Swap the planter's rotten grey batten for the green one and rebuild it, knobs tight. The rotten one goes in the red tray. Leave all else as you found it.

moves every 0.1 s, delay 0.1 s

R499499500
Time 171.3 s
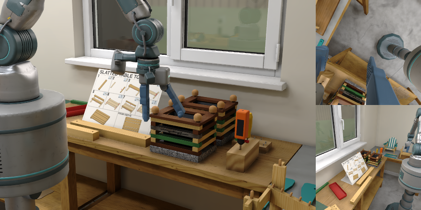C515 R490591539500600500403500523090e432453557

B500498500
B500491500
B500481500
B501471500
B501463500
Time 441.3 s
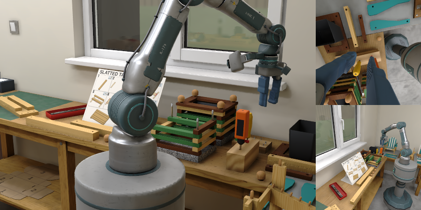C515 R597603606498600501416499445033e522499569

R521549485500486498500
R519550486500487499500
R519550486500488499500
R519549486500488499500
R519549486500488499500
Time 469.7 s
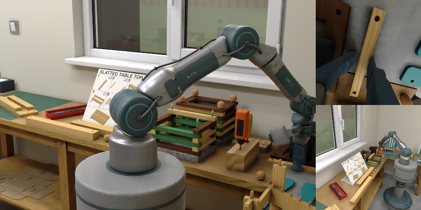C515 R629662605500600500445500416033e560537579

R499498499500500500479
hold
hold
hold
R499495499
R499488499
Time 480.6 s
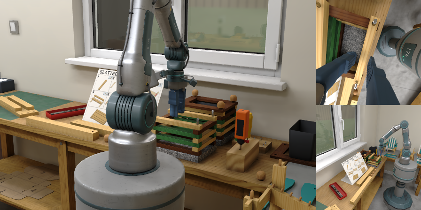C515 R515614638499600500444499417033e486489571

R538476502500513500500
R552486502499518500505
R557490502499520500500
R557490502500520499500
R557490502500520499500
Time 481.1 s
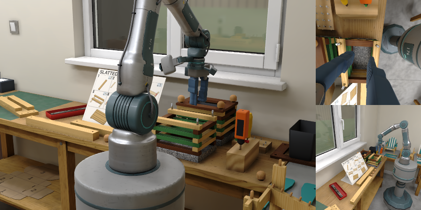C515 R542605639498600500420499439038e494490573

R557490501500520498504
R557492502500520499500
R557493502500520499500
R557495502500520499500
R557496502500520498500
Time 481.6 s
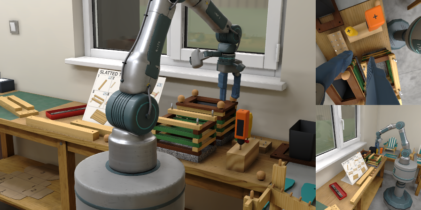C515 R571601639498600501404498471042e508496579

R557498502500520498500
R557499503499520498503
R556500502499519499500
R556503502500519499500
R555507502500520499500
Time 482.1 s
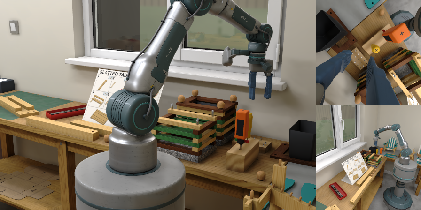C515 R601602640499600500400499505045e526507586

R554513502500519499500
R553519503500518498500
R551523502500518498500
R550525502500518498500
R550525502500518499500
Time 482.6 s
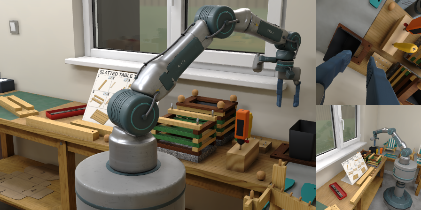C515 R625611641499600499406499535045e546527592

R551525503500518499500
R542525502501515499500
R528526501501510499500
R513519500
R503509501500501499500
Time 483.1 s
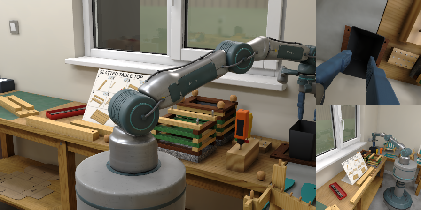C515 R644624642499600500416499554045e561555595

R499500500
R498498499500500499500
hold
R498499499
hold
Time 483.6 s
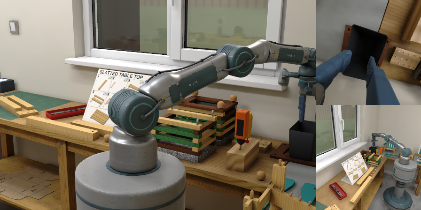C515 R644625642500600500416500554045e561555595

hold
hold
R497498499
hold
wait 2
R497509500
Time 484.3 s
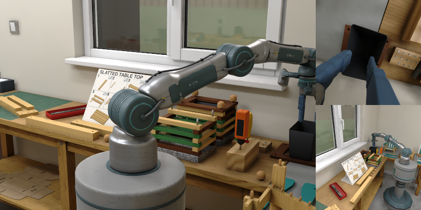C515 R644625642500600500416500554045e561555595

R497520500
R496527501
R496526501500501500507
R493518502
R491510503
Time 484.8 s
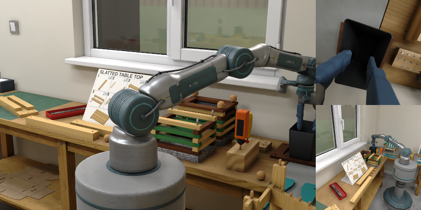C515 R643636643499600499416500555046e561557596

R493502502
R496500500
hold
hold
hold
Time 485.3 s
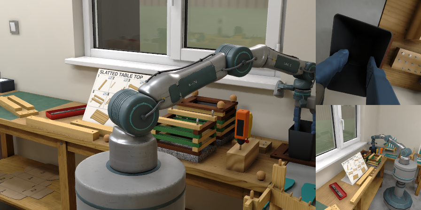C515 R641638644500600500417500555052e560555597

hold
R499498499500500499511
hold
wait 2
R498497499500500500506
R498496499
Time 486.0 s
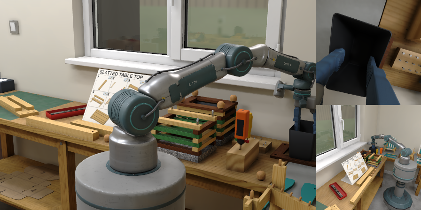C515 R641638644500600500417500555061e560555597

R499492499
R499487499
R494477499501498500500
R485465499501495500500
R477454500500492500500
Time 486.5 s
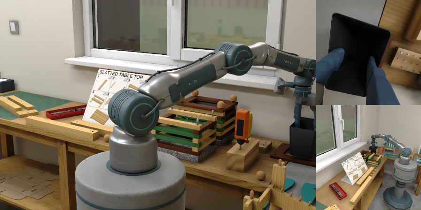C515 R640632644500600500416500554062e558548596

R471451500500490500500
R468451500500489500500
R467451500500488500500
R467451500499488500500
R467452500499488500500
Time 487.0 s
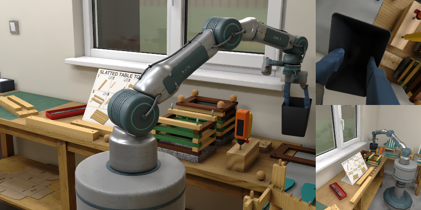C515 R624606644500600500406500535062e545526593

R467451500500488500500
R467451499500488501500
R464454499500487501500
R459459501500486501500
R453465501500484500500
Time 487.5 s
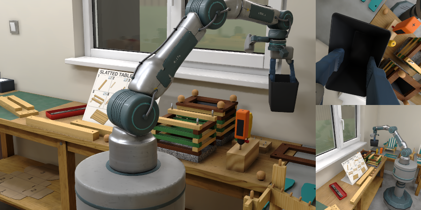C515 R606583645500600500401500513062e530511588

R449473500500482500500
R446480500500480500500
R445485500499480501500
R444489501499480501500
R443494500500479501500
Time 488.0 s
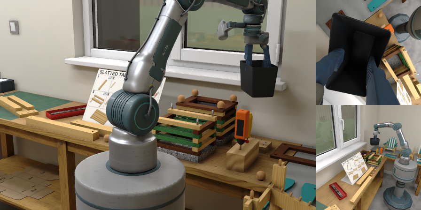C515 R583574646500600500402500482062e511498581

R442499500500479500500
R443505500500480500500
R445511501500480501500
R447517500500480501500
R448521500500481501500
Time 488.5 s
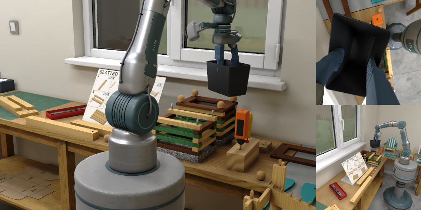C515 R552578647501600500417500445062e496491574

R447523500500482501500
R448523500500482501500
R448522500500481500500
R454520500500483500500
R462516500500486501500
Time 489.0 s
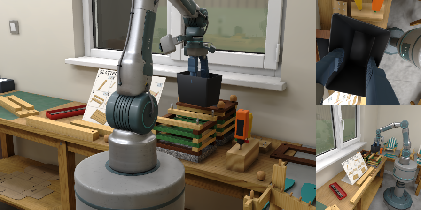C515 R528590648501600500437500422062e487489570

R476510499500491501500
R489503499
hold
hold
hold
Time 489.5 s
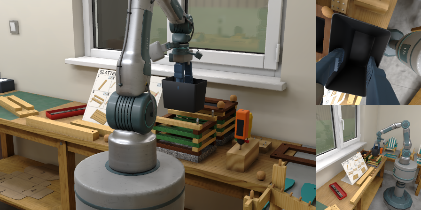C515 R520593648500600500445500416062e486488570

hold
hold
R501499499
hold
hold
hold
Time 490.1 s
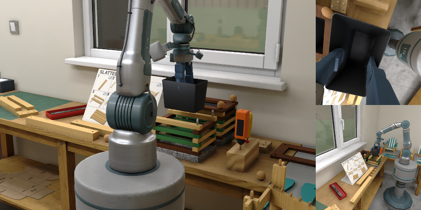C515 R520594648500600500445500416062e486488570

R499509499
R499520500500500499500
R499528500
R499529500
R500531499
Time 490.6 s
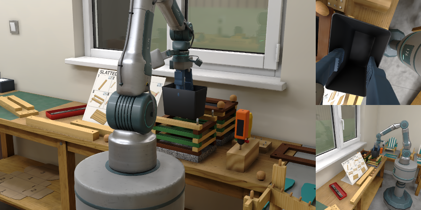C515 R520604648501600499445500416062e488490575

R500534499
R500537499
R499539499
R500538499
R500534499
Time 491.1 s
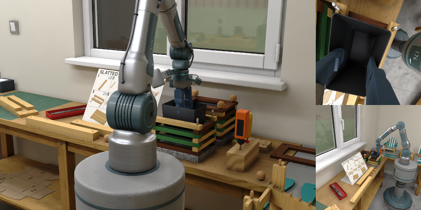C515 R521625649501600499445500416062e493494585

R500525499
R499517499
R499511499
R499510499
hold
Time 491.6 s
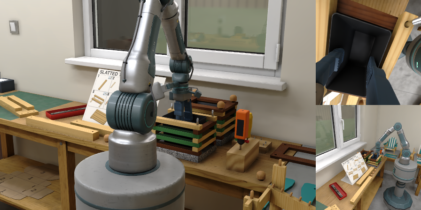C515 R520634649501600499445500416061e495497592

hold
R500501500
hold
R500501499500500500490
R500501499500500500490
R500501499501500500490
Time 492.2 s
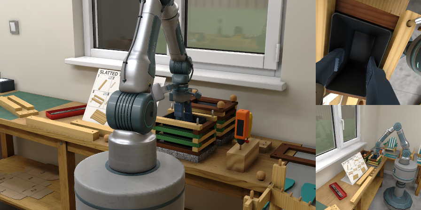C515 R520634649501600499445500416062e495497592

R499501499500500500490
R499499499500500500494
hold
R500498500
R501494501
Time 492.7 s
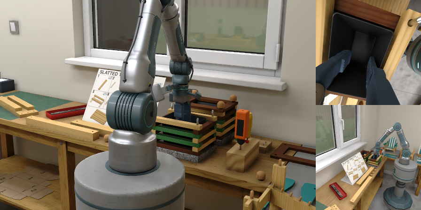C515 R520634649501600499445500416045e496497592

R502489503
R502481502
R500476500
R499469499
R500464500
